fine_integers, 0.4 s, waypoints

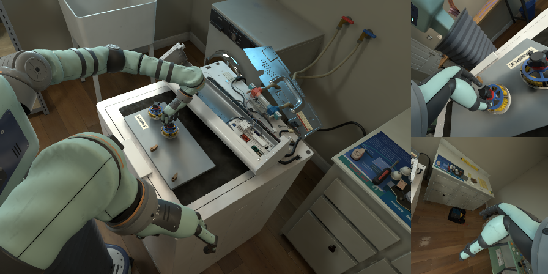R 469 -161 529, 0 0 -100, 100 0 0, 81, tips 13 -10 103, 18 89 104, 3 90 105. L 370 451 90, 0 1 -100, 64 77 1, 23, tips 13 -14 105, 13 -64 105, 5 -37 62. Base. Camera 479 -320 969, 3 63 -77, 99 9 11
46889,-16065,52898,-22192,-22208,38,8060,1262,-1033,10330,1783,8897,10428,339,8962,10529,36984,45126,8970,-10617,-29497,-186,2348,1287,-1436,10487,1281,-6398,10543,548,-3688,6217,0,0,0

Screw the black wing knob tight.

46780,-16050,52933,-22198,-22208,34,8060,1258,-1032,10331,1784,8896,10429,337,8961,10529,36903,45245,8992,2376,-31302,-60,2383,1275,-1449,10487,1309,-6450,10543,550,-3675,6045,11,-30,-4
